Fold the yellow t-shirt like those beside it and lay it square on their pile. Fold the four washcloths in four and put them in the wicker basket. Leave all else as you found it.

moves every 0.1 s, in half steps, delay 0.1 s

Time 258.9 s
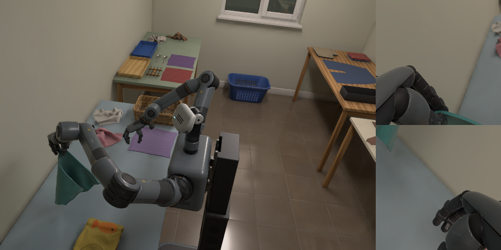C534 R446772594501600500401501488042t517517624i526576625m506576625r485576621e542676611 L384719507491599508575512435000t514464624i524451625m506449626r487452621e465680419

L532486519502476504500
L530488518503476503500
L529490516503478503500
L529494513500482503500
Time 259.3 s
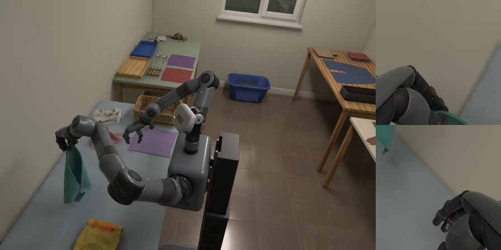C534 R446772594501600500401501488042t517517624i526576625m506576625r485576621e542676611 L390717511487599508585515450000t514464624i524451624m506448626r487452621e468677419

L527496512500484503500
L524498509503484503500e511486505
L519498507501486501500
L510498504
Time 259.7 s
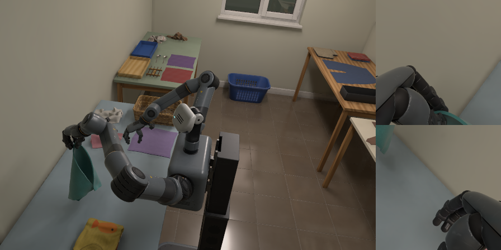C534 R446772594500600500401500488042t517517624i526576625m506576625r485576621e542676611 L395716513484598507590517460000t514464624i524451624m506448626r487452621e470674420

L504500501500498500500
hold
hold
hold
